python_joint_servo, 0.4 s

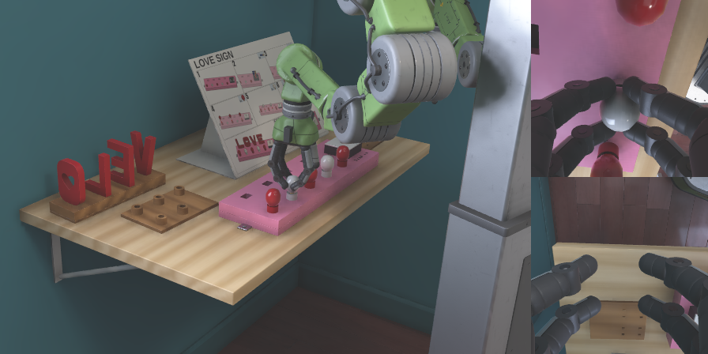R joints 33 -23 79 59 116 152 -27, 405 -408 175, 0 0 -100, -35 94 0, 30, tips 18 -23 146, 18 23 147, -18 23 146, -18 -23 147. L joints -22 -49 86 59 139 119 -174, 369 85 76, 0 1 -100, -91 -42 0, 4, tips 19 9 146, 18 -11 146, -18 -10 146, -18 11 146. Torso joints 767. Base. Camera -723 1114 732, 69 -60 -40, -64 -76 4
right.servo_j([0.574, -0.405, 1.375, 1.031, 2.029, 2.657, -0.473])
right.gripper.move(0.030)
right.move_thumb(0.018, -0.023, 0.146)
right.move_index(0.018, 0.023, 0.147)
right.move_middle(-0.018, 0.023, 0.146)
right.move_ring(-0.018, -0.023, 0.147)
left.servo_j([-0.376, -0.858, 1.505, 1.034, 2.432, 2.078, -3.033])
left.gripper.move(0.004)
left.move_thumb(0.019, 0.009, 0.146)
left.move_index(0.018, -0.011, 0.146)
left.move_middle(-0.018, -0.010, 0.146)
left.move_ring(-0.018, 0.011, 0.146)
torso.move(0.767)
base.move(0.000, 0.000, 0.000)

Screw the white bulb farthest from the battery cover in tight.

right.move_index(0.018, 0.022, 0.147)
right.move_ring(-0.018, -0.024, 0.146)
left.servo_j([-0.376, -0.866, 1.520, 1.022, 2.437, 2.070, -3.029])
left.gripper.move(0.006)
left.move_thumb(0.019, 0.011, 0.146)
left.move_index(0.018, -0.012, 0.146)
left.move_middle(-0.018, -0.011, 0.146)
left.move_ring(-0.018, 0.012, 0.145)
